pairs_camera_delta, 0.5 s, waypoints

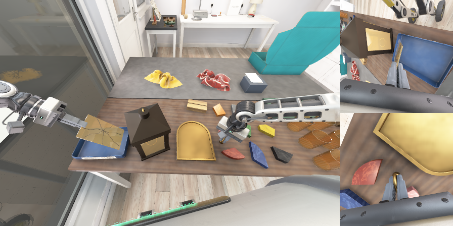R 263 129 555, 0 64 77, -75 -51 42, 6. L -337 45 437, 65 47 60, -76 43 48, 2. Base. Head -11 50. Camera 1341, 0 -64 -77

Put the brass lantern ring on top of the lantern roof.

R: position x=-4 y=-30 z=-36 rotation rx=+0.4 ry=-0.5 rz=-0.8 grip=-6 | L: position x=+0 y=+0 z=+0 rotation rx=+0.0 ry=+0.1 rz=-0.1 grip=-2 | base forward=+0 left=+0 turn_left=+0.0
